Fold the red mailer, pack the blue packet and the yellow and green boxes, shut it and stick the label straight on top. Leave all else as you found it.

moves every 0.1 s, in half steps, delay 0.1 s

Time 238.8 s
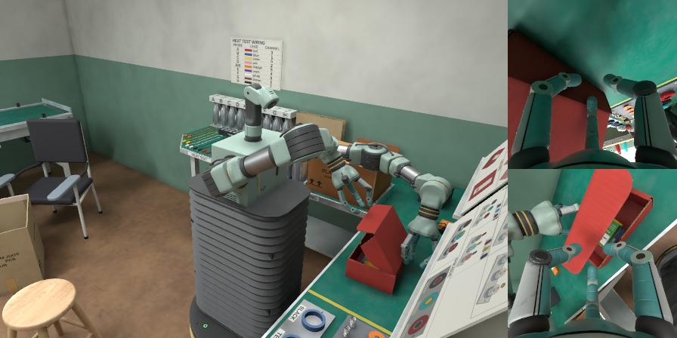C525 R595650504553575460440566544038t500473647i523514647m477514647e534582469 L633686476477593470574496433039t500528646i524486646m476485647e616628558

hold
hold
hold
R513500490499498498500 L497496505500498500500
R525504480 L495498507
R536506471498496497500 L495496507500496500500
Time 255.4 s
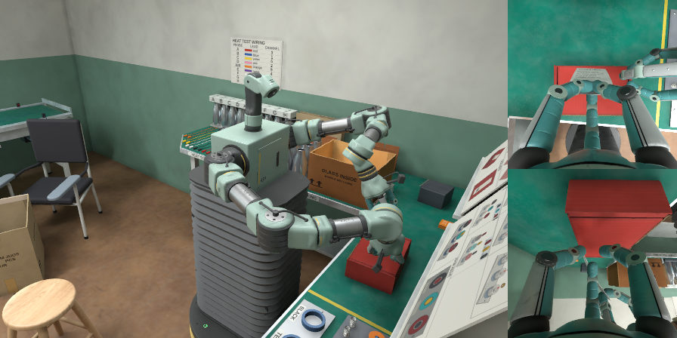C525 R605669466534579551449470581024t500480646i517510646m483510647e514626432 L612653488547583469487472405000t500507646i506497644m492495645e616594568

hold
hold
L501498504
hold
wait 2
L500498503
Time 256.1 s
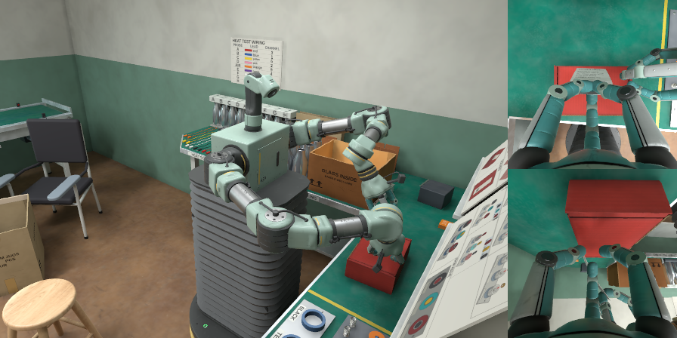C525 R605669466534579551449470581024t500480646i517510646m483510647e514626432 L612653488547583469486472405000t500507646i506497644m492495645e616594568

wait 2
L497516502495498504500
L495532504492496506500
L492548506489496506500
L489552509
L483550514495500504500
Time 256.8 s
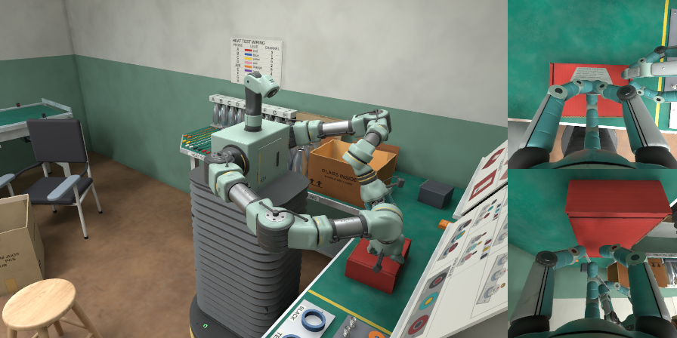C525 R606669466534579551449470581024t500480646i517510646m483510647e514626432 L611658488545583467489468406000t500507646i506497644m492495645e618598569

L475548517
L472546520501500504500
R501500507 L471546521502500503500
R513510523 L471546521502500503500
R526522546 L471548521502500503500
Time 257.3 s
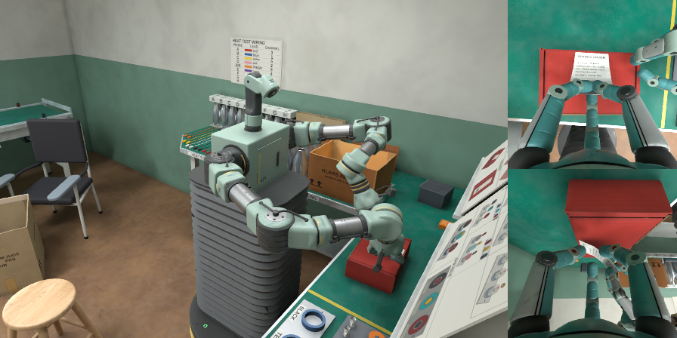C525 R606669466535579551449470581024t500480646i517510646m483510647e514626432 L607668491543583466490467406000t500507646i506497644m492494645e619604568

R537530560501502502500 L472548520
R541534567 L475546520
R541532564 L481532515
R536530558
R524530543 L494504505
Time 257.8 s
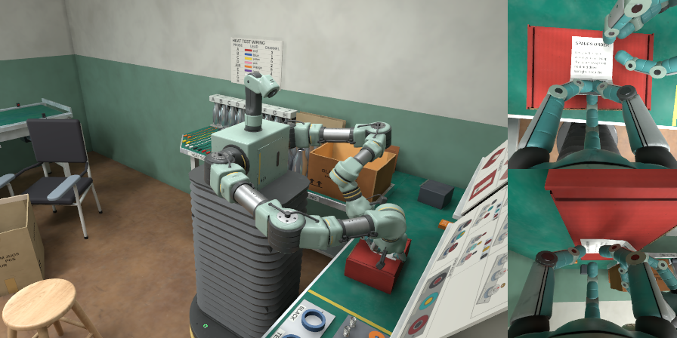C525 R613676477534579551450469581024t500480646i517510646m483510647e522629437 L602677494543584467490468406000t500507646i506497644m492495645e620609567

R513530526
R503520510499500498500
hold
R497508502
Rt500497502i501499501
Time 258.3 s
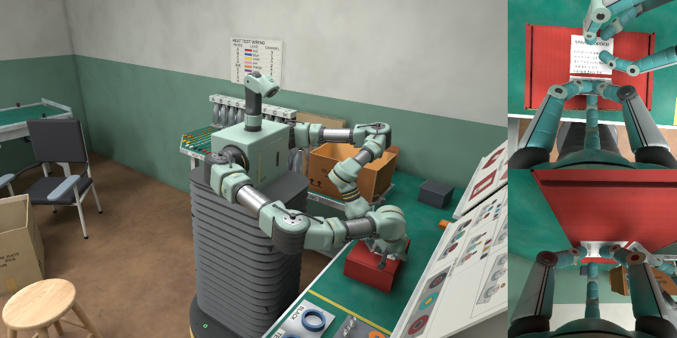C525 R616679481535578551450470581022t500482645i516511646m483510647e525632439 L602677494543584467490468406000t500507646i507497644m492494645e620610566

Rt500496502
hold
Rt500495502 Lt500497499i497502499m504503498
Rt500494503i503498501 Lt500499499i499501499m501501499
Lt500501500i501500500m499500500
Rt500494503 Lt500502500i502499500m498499500
Rt500493503 Lt500503500i503498500m497498500
Lt500504500i504498500m496498500
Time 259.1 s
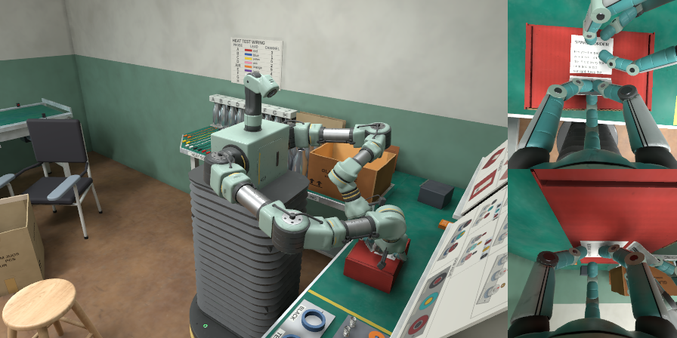C525 R616679481535578551450470581022t500482646i516510647m483510647e525632439 L602677494542584467490468406003t500509646i508496645m491494646e620610566

Rt500492503i504499500 Lt500510500i507496501m491496500
Li507496501m490496500
Rt500491503 Li505496501m491497500
Ri504499501 Li503498501m493498500
L497496502501502502500
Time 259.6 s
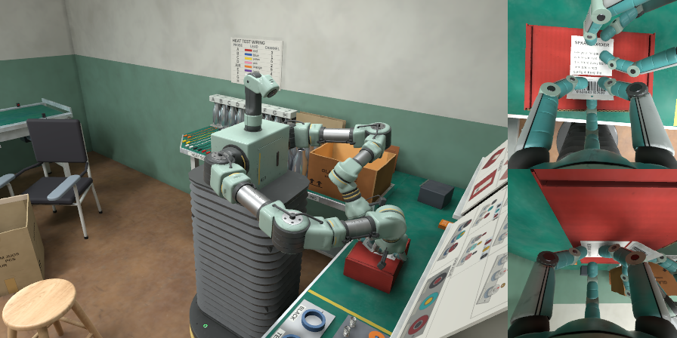C525 R616679481535579551450470581022t500482646i517510646m483510647e525632439 L602677494543584467490468406024t500519646i516491646m481488646e620610567

Rt500490504 L500496500503502507500t500501500i501499501m496500500
L502494499508504514500m497501500
Rt500490504 L503494500512504518500
Rt500490504 L500494500513502520500m499502500
Rt500489504i503500502 L495494504515502522500
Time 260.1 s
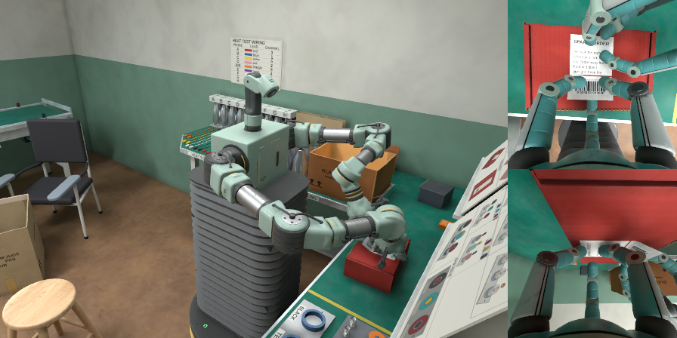C525 R615679481535578551450470581023t500481646i517509646m483510647e525632439 L602677494536588470490472405027t500520646i517490647m478487646e620611568

Ri503501502 L494494505515502522500m505502500
L489496509515502522500
Rt500489503 L484498512512502521500
L478500517511502517500
R500510503i503502501 L477498523508500514500m501500500
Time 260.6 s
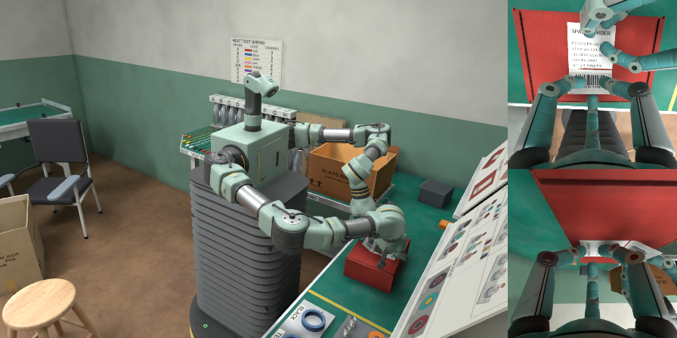C525 R615679481535578551450470581023t500481647i517509647m483510647e525632439 L600677495524595478493479403025t500520646i517490647m481490646e621611569

R498500514t500489503 L491482533
R497490525500502503500t500488503 L509464544502500506500
R488488533495502504500i503502501 L540446553
R481492533494502505500t500492503i500501500 L563438560
R477506526494500505500t500497501i498500499 L580434564
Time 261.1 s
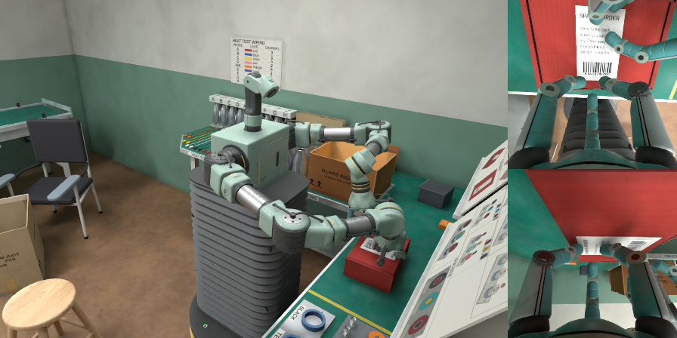C525 R615678483535579550451470582030t500473648i520510647m483510647e525631439 L600673502518597481493482402024t500520646i517490647m482490646e622609575

R480518516t500501500 L587432564
R485510510498500504500t500504500 L591432563
R483498511497500505500t500504500i499499500 L593434562
R466494525492500509500t500504500 L593434562
R450496537487500513500t500503499 L587436558
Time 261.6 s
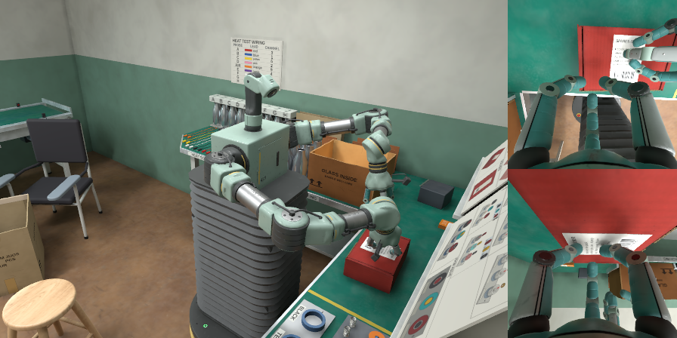C525 R612678486534581547451472583028t500475648i518510647m483510647e525630439 L617660514517597481493482402024t500520646i517490647m482490646e625602593

R452506536t500504499 L561452544
R467514523492500506500t500503499 L533470525
R482506512t500502499 L510488510502500499500
R488492507497500502500
R480488511
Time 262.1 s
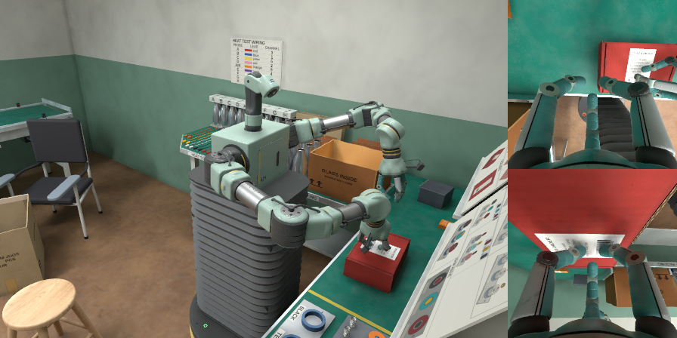C525 R605679491529586542453475585023t500481646i517510647m483510647e524627438 L629652522517597481493482402024t500520646i517490647m482490646e624598603

R477488516
R476502514
R483516511
R489518506
R495512504
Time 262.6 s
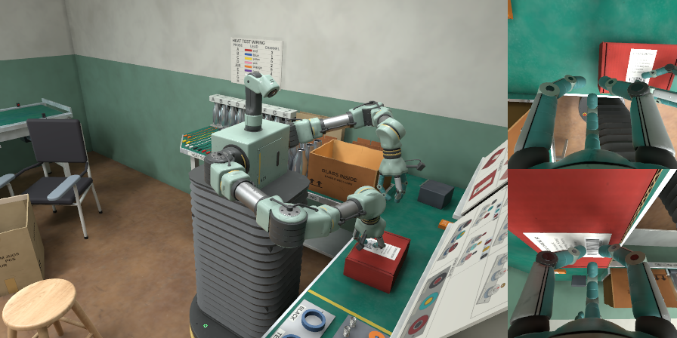C525 R602679493529587541453475585024t500480646i517510647m483510647e522626437 L629652522518597481493482402024t500520646i517490647m482490646e624598603

hold
hold
Rt500498501
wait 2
L497498500
Rt500497501
hold
Rt500497502
Ri501501500
Rt500496502
hold
R496492501t500486502i507504500m493504500 Lt500509500i508496500m493496500
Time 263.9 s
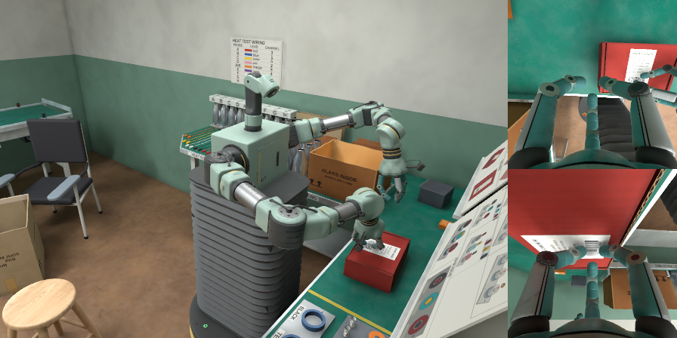C525 R602680494530586541453476585024t500481646i518510646m483510647e522627437 L629652522518597481493482402024t500520646i517490647m482490646e624598603

R496466498t500479501i511506500m488507500 Lt500513500i512494500m489494500
R489444480t500478501
R476432450t500486500
R457432424t500501499
R447436404t500507499
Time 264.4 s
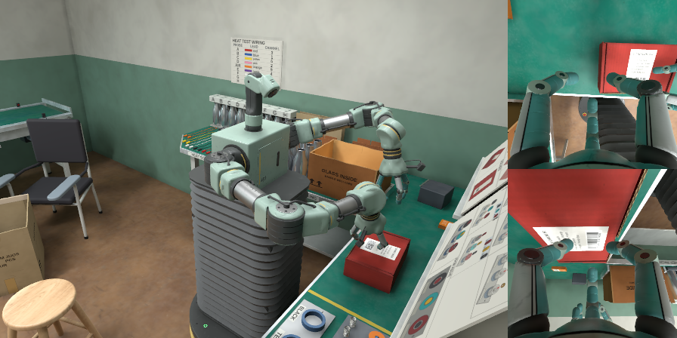C525 R600672490529587541453475585055t500459647i528516646m472517647e521623436 L629653522517597481493482402049t500533646i528484647m472484646e624598603

R442438398
R442438395t500504500
R442440395
R442440395
R451452413
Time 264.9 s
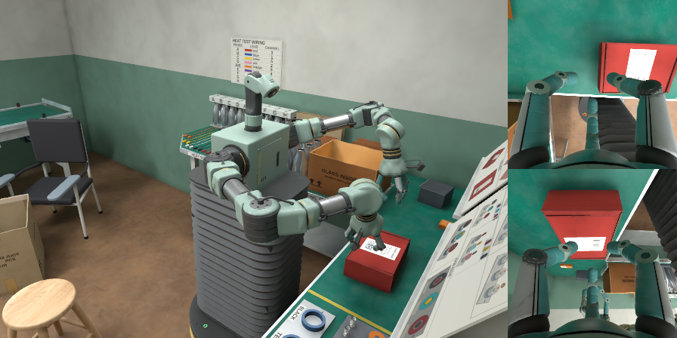C525 R589661469529586541453475585051t500467646i529517647m471517647e506616428 L629652522518597481493482402050t500533646i529484647m471484646e624598603

R468468444
R483484475
hold
hold
L498498501
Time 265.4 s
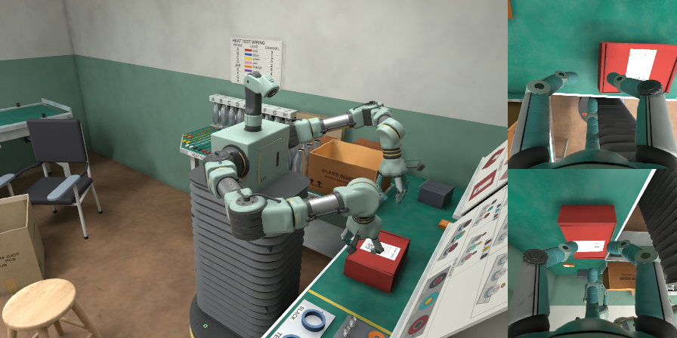C525 R585656460529586541453475585051t500467647i529517647m471517647e498613426 L629652522518597482493482402050t500533646i529484647m471484646e624598603

hold
hold
hold
hold
hold
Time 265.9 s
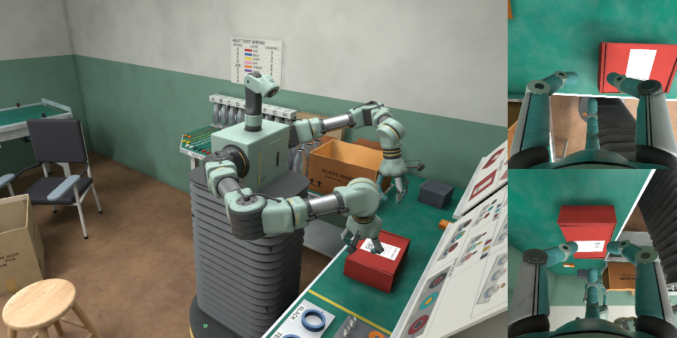C525 R584656460529586541453475585051t500467647i529517647m471517647e498613426 L628652521518597482493482402050t500533646i529484647m471484646e624598603

hold
hold
hold
hold
hold
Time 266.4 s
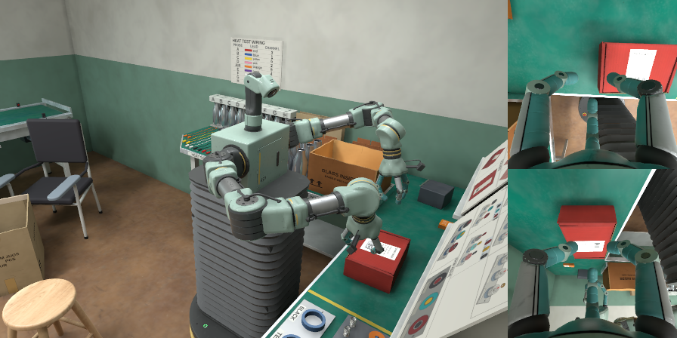C525 R584656460529586541453475585051t500467647i529517647m471517647e498613426 L629652521518597482493482402050t500533646i529484647m471484646e624598603

done
